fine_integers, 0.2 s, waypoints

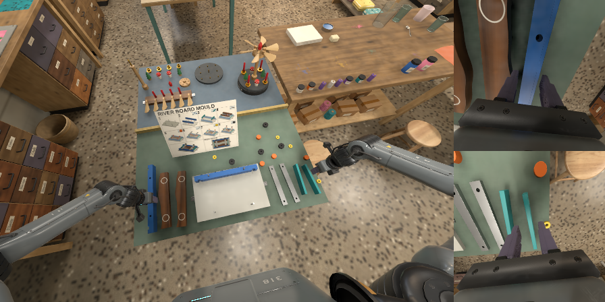R 334 -521 937, 0 0 -100, 8 -100 0, 36. L 365 372 861, 0 0 -100, 0 100 0, 44. Base. Head -12 67. Camera 217 -12 1707, 38 -8 -92, -20 -98 0
33388,-52141,93696,-31358,-1307,4,3563,36487,37227,86069,22,-31379,35,4381,0,0,0,-2017,11697

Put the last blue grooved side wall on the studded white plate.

33394,-52148,93703,-31357,-1305,2,3563,36490,37220,86069,23,-31390,-32,381,-6,12,0,-2025,11696
